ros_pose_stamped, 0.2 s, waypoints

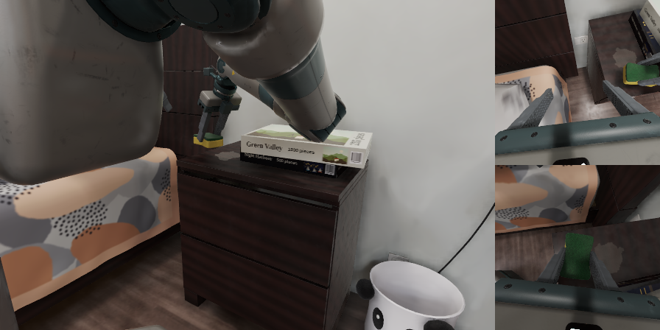R 631 226 680, 15 48 -87, 95 -30 0, 52. L 597 433 770, 54 -3 -84, -5 -100 0, 113. Camera -134 -397 874, 82 50 -29, 52 -85 2
right_pose: {position: {x: 0.6311, y: 0.2256, z: 0.6800}, orientation: {x: -0.780, y: -0.570, z: -0.208, w: 0.154}}
right_gripper: {position: 0.0523}
left_pose: {position: {x: 0.5969, y: 0.4332, z: 0.7704}, orientation: {x: 0.959, y: -0.024, z: 0.284, w: 0.009}}
left_gripper: {position: 0.1129}

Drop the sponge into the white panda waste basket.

right_pose: {position: {x: 0.6402, y: 0.1929, z: 0.7317}, orientation: {x: -0.813, y: -0.522, z: -0.219, w: 0.137}}
right_gripper: {position: 0.0514}
left_pose: {position: {x: 0.5968, y: 0.4331, z: 0.7705}, orientation: {x: 0.959, y: -0.024, z: 0.284, w: 0.009}}
